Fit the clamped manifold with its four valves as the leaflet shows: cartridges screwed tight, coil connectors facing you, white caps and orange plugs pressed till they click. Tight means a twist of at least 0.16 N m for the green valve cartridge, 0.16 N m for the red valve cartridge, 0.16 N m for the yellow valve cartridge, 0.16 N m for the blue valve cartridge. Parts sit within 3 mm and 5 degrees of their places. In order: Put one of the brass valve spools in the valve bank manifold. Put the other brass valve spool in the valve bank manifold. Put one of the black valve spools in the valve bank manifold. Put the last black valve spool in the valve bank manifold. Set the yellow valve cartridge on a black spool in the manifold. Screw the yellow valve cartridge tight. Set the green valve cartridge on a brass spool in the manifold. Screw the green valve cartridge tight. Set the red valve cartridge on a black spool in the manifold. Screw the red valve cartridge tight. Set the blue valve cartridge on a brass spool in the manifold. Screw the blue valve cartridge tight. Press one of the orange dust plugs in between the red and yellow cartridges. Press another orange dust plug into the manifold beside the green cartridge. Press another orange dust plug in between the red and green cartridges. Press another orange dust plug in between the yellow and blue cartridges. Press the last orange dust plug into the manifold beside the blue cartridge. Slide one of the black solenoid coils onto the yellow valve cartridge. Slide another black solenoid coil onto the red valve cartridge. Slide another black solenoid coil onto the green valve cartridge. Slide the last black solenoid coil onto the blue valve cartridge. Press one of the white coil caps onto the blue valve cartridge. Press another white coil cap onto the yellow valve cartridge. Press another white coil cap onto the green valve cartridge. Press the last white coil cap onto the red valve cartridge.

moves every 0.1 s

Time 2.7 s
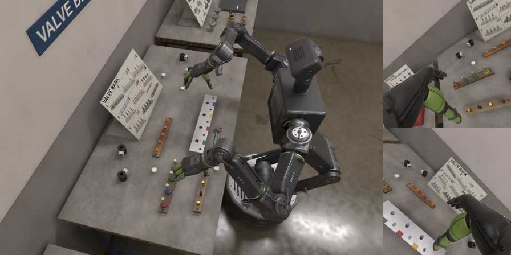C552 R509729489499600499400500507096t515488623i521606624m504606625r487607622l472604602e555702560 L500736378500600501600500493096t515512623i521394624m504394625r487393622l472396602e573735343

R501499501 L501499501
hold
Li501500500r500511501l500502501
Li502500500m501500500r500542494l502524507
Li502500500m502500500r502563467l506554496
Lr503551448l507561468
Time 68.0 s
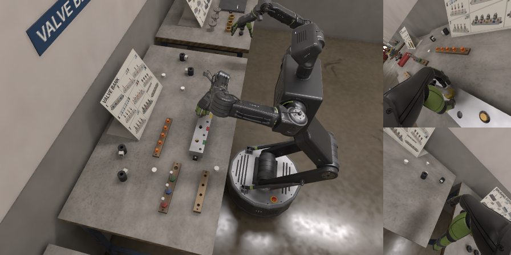C552 R577746619500600500403500524096t515488623i523606624m506606625r490540566l479539560e668733613 L517784495500600500567500574038t515480624i524427625m506427625r490459566l479461560e531708441

L502500499500445499500e502509532
L501499500500454499500e504502525
L501499500500475499500
hold
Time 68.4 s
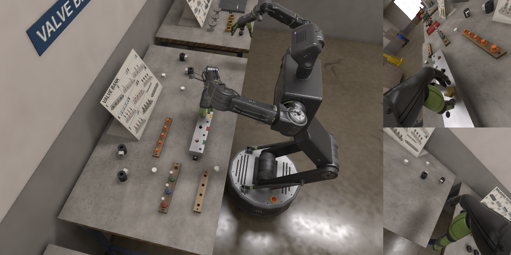C552 R577746619500600500403500524096t515488623i523606624m506606625r490540566l479539560e668733613 L517784495500600500520500598038t515480624i524427625m506427625r490459566l479461560e533710451

hold
hold
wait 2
L500499498
hold
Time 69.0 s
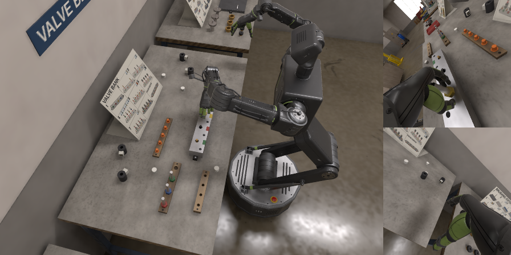C552 R577746619500600500403500524096t515488623i523606624m506606625r490540566l479539560e668733613 L517784495500600500521500598038t515480624i524427625m506427625r490459566l479461560e532710451

hold
hold
L501500499500502500500t500495500i500505500m500505500
L501500499500504500500
Li500505500m500505500
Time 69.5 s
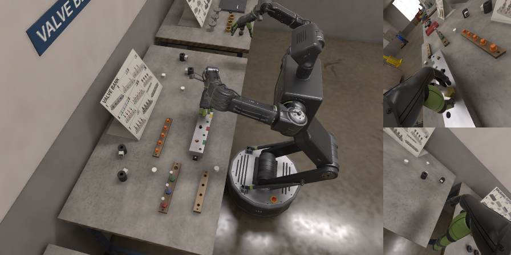C552 R577746619500600500403500524096t515488623i523606624m506606625r490540566l479539560e668733613 L517784495501600500523500597031t515476624i524430625m506431625r490459566l479461560e532710450

Lt500496500i500505500m500505500
Lt500496500i500505500m500505500
L501500499i500505500m500505500
Lt500501500i500505500m500499500
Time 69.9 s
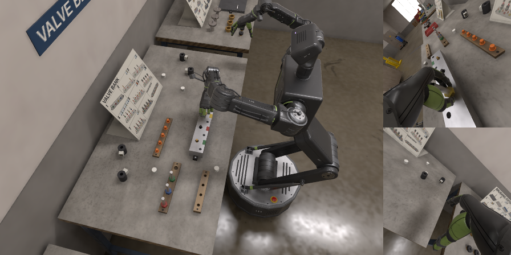C552 R577746619500600500403500524096t515488623i523606624m506606625r490540566l479539560e668733613 L517784495500600500524500597024t515474625i524435626m506434626r490459566l479461560e532710450

L501500499500504500500t500494499i500503499m500503499r500500499l500499499
L500500499500523501500t501487497i499505498m500506497r500500497l501499498e501491494
L500499499500544501500t501481494i498507497m499509496l501500497
L500499499500553500500t500488497i499504499m500506498r500500497l501500497
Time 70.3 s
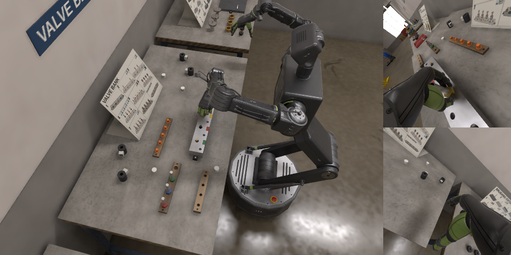C552 R577746619500600500403500524096t515488623i523606624m506606625r490540566l479539560e668733613 L517785495500600500555500583021t516472624i524437625m506435625r490459564l479461558e533707447

L500498498500554500500t500488497i499505499m500507498r500500497e502485469
L499498498500555501500t500486496i499506498r500500497l500500498
L499498498500554501500t500483495m500508497r500500497l500500498e503491457
L498498498500554501500r500500497l500500498
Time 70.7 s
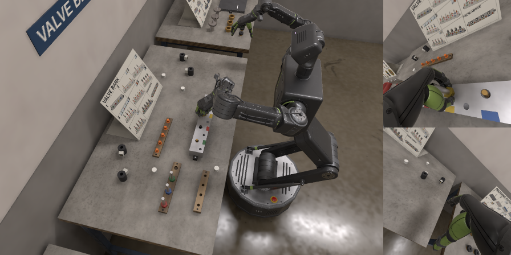C552 R577746619499600500403500524096t515488623i523606624m506606625r490540566l479539560e668733613 L517785495501600500599500516021t516473624i523438625m506436625r490460561l479461555e533702431

L498499498500554500500l500499498e508497451
L497498497500554500500t500483495r500499497l500499498
L497498497500552501500e511501459
L497499498500541501500
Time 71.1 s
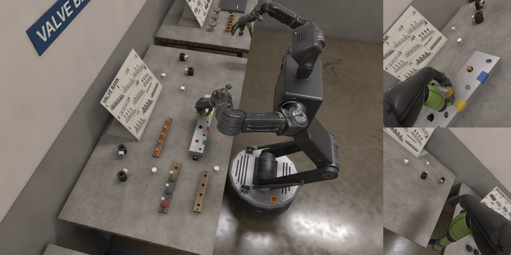C552 R578746619499600500403500524096t515488623i523606624m506606625r490540566l479539560e668733613 L518785495501600499579499439021t517472624i523437625m507436625r490459557l479460552e537701411

L497499498500530500500r499499499l500499499e507493489
L497499498500525500500e507484500
L497500498501524499500
L497499498500523499500t498484495r500499499l500499499
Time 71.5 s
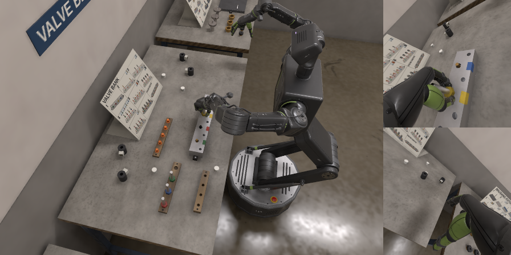C552 R577746619499600500403500524096t515488623i523606624m506606625r490540566l479539560e668733613 L518785495500600499547499411021t517472624i523437625m507436625r490458557l478459551e540696410

L496499499500520500500e498509494
L496499499501519500500
L496499498501519499500
L496499498500519500500
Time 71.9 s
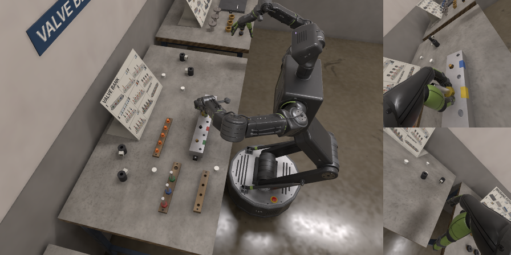C552 R578746619499600500403500524096t515488623i523606624m506606625r490540566l479539560e668733613 L518785495500600500518500402021t517472624i524437625m507436625r490457556l478458551e538704405

L497499499500521500500t497484495r500499500
L497499499500529499500
L497499499500537499500
L497499499500544499500e488525521
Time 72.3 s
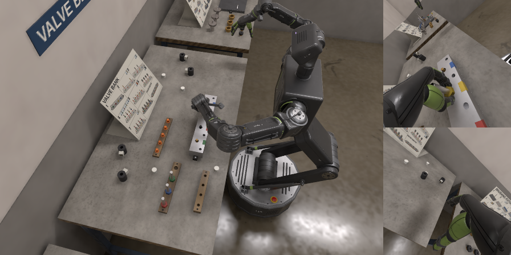C552 R578746619499600500403499524096t515488623i523606624m506606625r490540566l479539560e668733613 L518785494499600499475499403021t517472624i524437625m507435625r490457556l478458551e535718405

L497499499500549499500
L497499500500553499500e486517543
L498499500500555499500t496485496
L498499500500555499500e491504555
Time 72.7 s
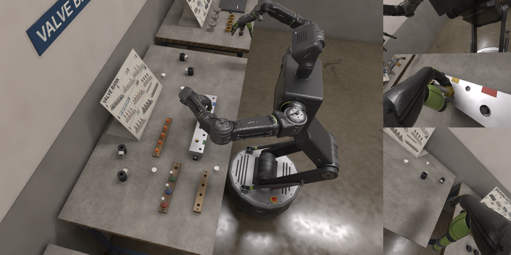C552 R577746619499600500403499524096t515488623i523606624m506606625r490540566l479539560e668732613 L517785494499600500414499449021t516471624i524436625m507435625r490457556l478458551e530725421

L499499500500555499500
L499499501499555500500
L500499501499555500500e502499546
L501499501499544500500
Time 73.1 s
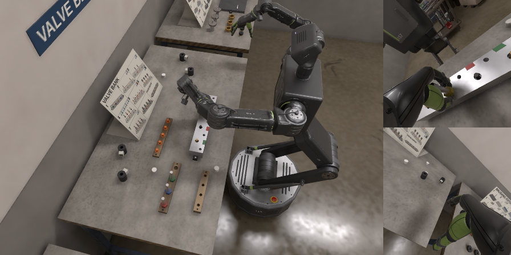C552 R577746619500600500403500524096t515488623i523606624m506606625r490540566l479539560e668733613 L517785494500600501404499528021t514471624i524436625m507434625r490457556l478458551e529725441

L501498500499523499500t500486496m499510497
L501499500
hold
hold
